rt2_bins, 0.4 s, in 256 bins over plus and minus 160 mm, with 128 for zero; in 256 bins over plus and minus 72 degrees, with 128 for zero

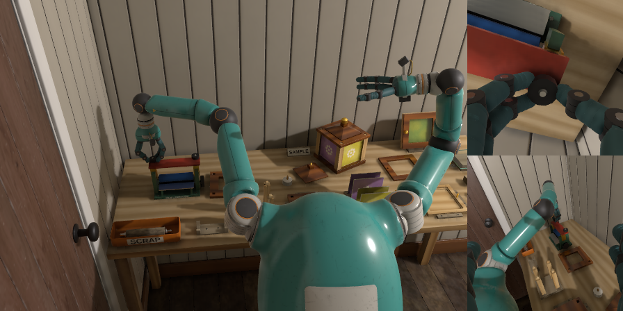R 312 -122 1294, 22 96 -19, 96 -25 -16, 126, tips 0 -75 146, 12 74 147, -12 74 147. L 495 567 939, 1 0 -100, -33 94 0, 17, tips 0 17 144, 12 -18 146, -12 -16 146. Base. Camera -822 247 1878, 81 1 -58, -1 -100 -3

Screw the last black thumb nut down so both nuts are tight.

0 128 128 128 128 128 128 0 128 128 128 128 128 128 128 128 128 127 128 132 128 128 128 206 128 156 142 128 104 138 128 108 136 128 128 128
